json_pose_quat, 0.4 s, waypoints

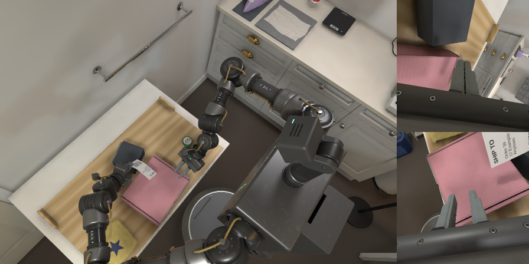R 365 93 986, 12 70 -71, 99 -17 0, 23. L 543 209 1004, 22 -71 -67, 19 -64 74, 0. Base. Camera 200 370 2136, 18 -39 -91, -77 -62 11
{"right": {"position": [0.365, 0.093, 0.986], "rotation": [0.245, -0.705, -0.597, -0.292], "gripper": 0.023}, "left": {"position": [0.543, 0.209, 1.004], "rotation": [0.400, 0.905, 0.132, 0.062], "gripper": 0.000}, "base": [0.000, 0.000, 0.000]}

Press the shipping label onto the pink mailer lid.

{"right": {"position": [0.365, 0.092, 0.985], "rotation": [0.245, -0.706, -0.597, -0.293]}, "left": {"position": [0.462, 0.205, 0.996], "rotation": [0.406, 0.909, 0.084, 0.038]}}
